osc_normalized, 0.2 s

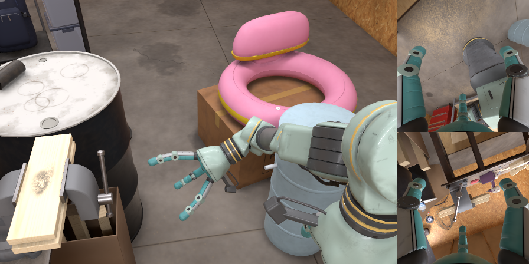R 626 -324 991, 89 15 -43, 23 66 71, 142, tips 0 -82 147, 71 41 147, -71 41 146. L 450 55 1207, 0 0 -100, 0 -100 0, 142, tips 0 82 147, 71 -41 147, -71 -41 147. Camera 649 236 1648, -12 -75 -65, -99 16 -1

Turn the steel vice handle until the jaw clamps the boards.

done
